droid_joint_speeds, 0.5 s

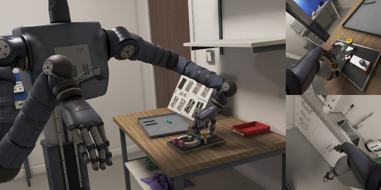R joints 27 13 -25 130 8 -115 30, 470 -133 262, 0 0 -100, 100 0 0, 96, tips 15 -12 123, 21 106 124, 4 106 125, -13 107 122, -28 104 102. L joints -38 68 18 88 95 -97 -144, 210 531 69, 1 0 -100, 66 75 0, 36, tips 15 -21 125, 24 -72 125, 6 -72 125, -10 -41 66, -22 -39 59. Torso joints 794. Base. Camera 1059 -404 524, -79 57 -20, 60 80 -9

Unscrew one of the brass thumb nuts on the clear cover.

[0.00, 0.00, 0.00, 0.00, 0.00, 0.00, 0.00, 0.00, 0.000, 0.000, 0.000, 0.000, 0.000, 0.000, 0.000, 0.000, 0.000, 0.000, 0.000, 0.000, 0.000, 0.000, 0.000, 0.06, 0.10, -0.17, 0.05, -0.05, 0.01, -0.18, 0.81, 0.000, -0.016, 0.000, 0.000, 0.019, 0.000, 0.000, 0.016, 0.000, 0.000, 0.000, 0.000, 0.000, 0.000, 0.000, 0.000, 0.000, 0.000, 0.000]
